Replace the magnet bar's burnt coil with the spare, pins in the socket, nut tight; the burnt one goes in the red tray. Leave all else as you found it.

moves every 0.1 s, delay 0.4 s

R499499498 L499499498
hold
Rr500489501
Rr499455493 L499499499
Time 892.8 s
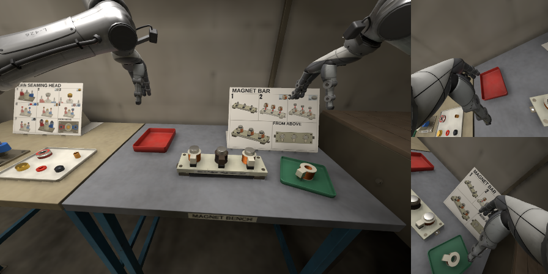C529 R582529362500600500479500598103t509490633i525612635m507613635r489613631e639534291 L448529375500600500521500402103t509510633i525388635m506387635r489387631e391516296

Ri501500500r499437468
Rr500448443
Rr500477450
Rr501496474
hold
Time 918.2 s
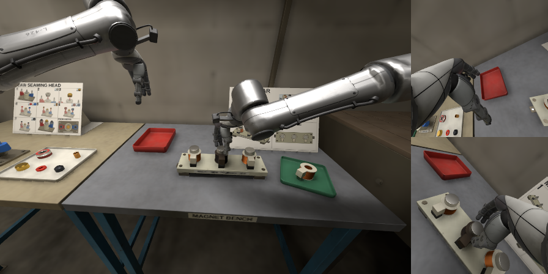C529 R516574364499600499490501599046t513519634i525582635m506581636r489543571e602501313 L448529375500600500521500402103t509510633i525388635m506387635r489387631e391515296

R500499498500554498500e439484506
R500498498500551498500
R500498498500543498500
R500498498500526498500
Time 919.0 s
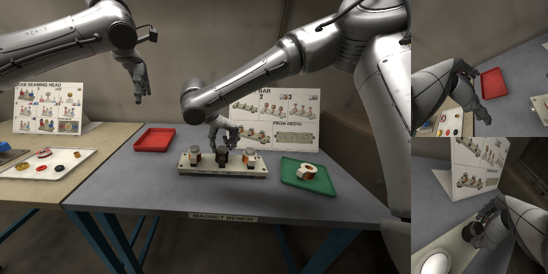C529 R516574364499600500595500531046t513519634i525582635m506581636r489543571e566490319 L448529375500600500521500402103t509510633i525388635m506387635r489387631e391515296

R500500499t501505500i500495500m501495500
Rm500495500
R501501499t501504500i500495500m500495500
Rt501503500i500495500m500495500
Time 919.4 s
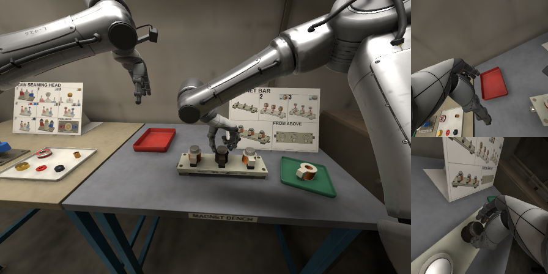C529 R516574364500600500596500529046t513519634i525582635m506581636r489543571e565490320 L448529375500600500521500402103t509510633i525388635m506387635r489387631e391515296

Rt500499500i500495500m500495500
R500500499i500495500m500499500
Rt500505500i500498500m500497499
R500500499500499500500t501516497i499494498m500493497r500500498
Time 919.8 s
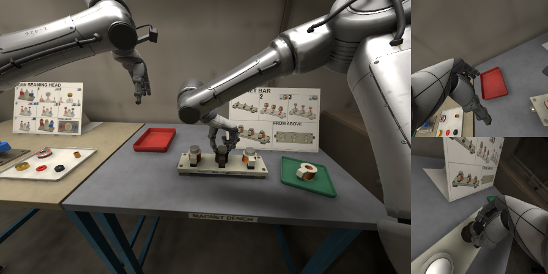C529 R516575364500600500596500529034t514524634i525575635m507575636r489543571e565490320 L448529375500600500521500402103t509510633i525388635m506387635r489387631e391515296

R500500499500496500500t502524494i499490497m499488496r500500497
R500500499500491500500t501518496i499492498m499491497r500500497
R500499499500481500500t501518496i499491498m500490497r500500497e512499498
R501499500500471501500t501519495i499490497m500489496r500500497
R501499500500459501500t501520495r500500497
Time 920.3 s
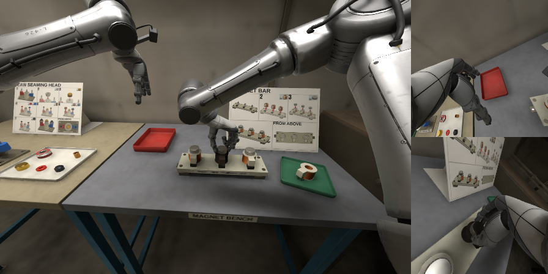C529 R516575364500600500595500531031t514525634i526572635m507573635r489543569e565490320 L448529375500600500521500402103t509510633i525388635m506387635r489387631e391515296

R500499500500450501500t501522494i498489497m500488496r500501497e547509494
R500499500500445501500t502525493i498489497m500487496r500501497
R500499500500444501500t502526492m500487495r500501497
R500500500500444501500t502526492e557523488
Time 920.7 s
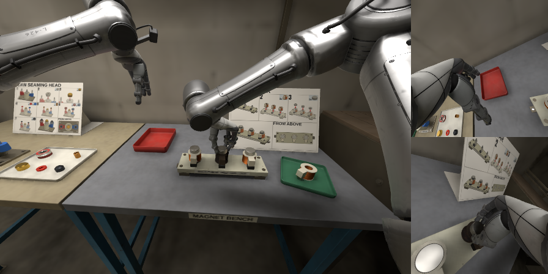C529 R516575364500600500576500565030t514525634i526571635m506572635r489543565e574490318 L448529375500600500521500402103t509510633i525388635m506387635r489387631e391515296

R500500499500444501500t502526492r500501498
R500499499500444501500t502526492
R500499500500445502500t502526493r500502499e536518486
R500499500500450502500t502526493i498489497
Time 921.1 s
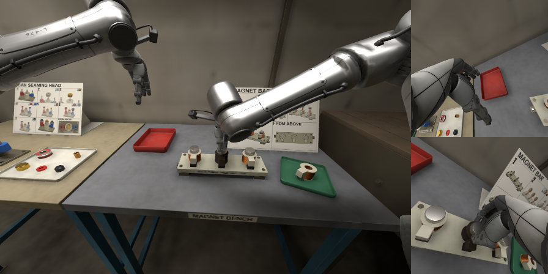C529 R516575364501600499518501598030t514525634i526571635m507572635r489545562e591495316 L448529375500600500521500402103t509510633i525388635m506387635r489387631e391515296

R500499500500455502500t502526493
R500500500499457501500t502526492
R499499500499457501500t501526492e503522513
R499499500499457501500t501526493m499488496e501534522
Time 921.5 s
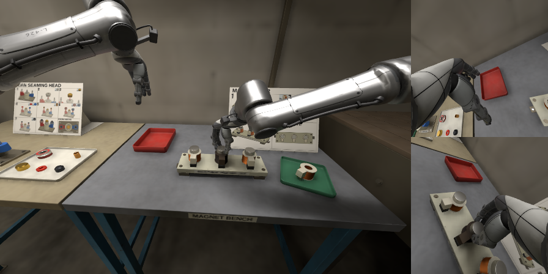C529 R515575364501600500436501577029t514525634i526571635m507572635r489547560e611504309 L448529375500600500521500402103t509510633i525388635m506387635r489387631e391516296

R500499500499453501500t501526492
R499499499499447501500t501526492
R499499499499444501500t501525493m500488496
R499499499499444500500t501525493e462523536
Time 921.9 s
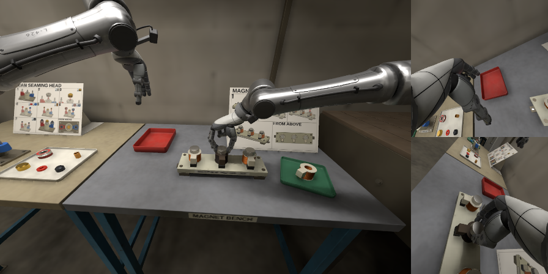C529 R515575364501600500404501527029t514525634i526571635m507571635r489547560e613512312 L448529375500600500521500402103t509510633i525388635m506387635r489387631e391516296

R498499499499444500500t501525492i498487496
R498499498499444499500t501524493e450514532
R499499498499444499500t501525492
R499499498499444499500t500525492e448505522
